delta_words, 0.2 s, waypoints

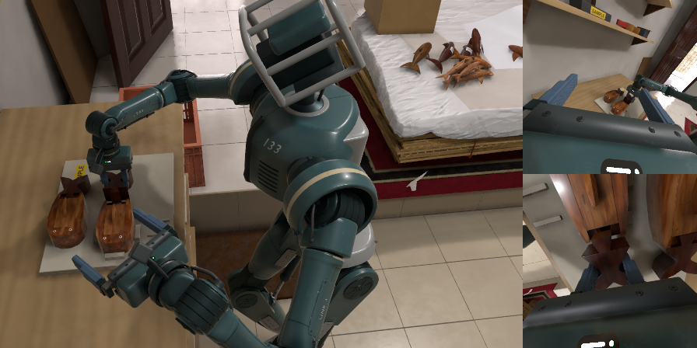R -402 1010 1066, 1 100 -1, -99 1 -12, 42. L -237 640 549, -75 8 66, 65 -8 75, 110. Base. Camera 1102, 0 67 74, 100 0 0

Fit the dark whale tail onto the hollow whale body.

R right 1 down 2 near 5 close 13 L right 0 B500500500
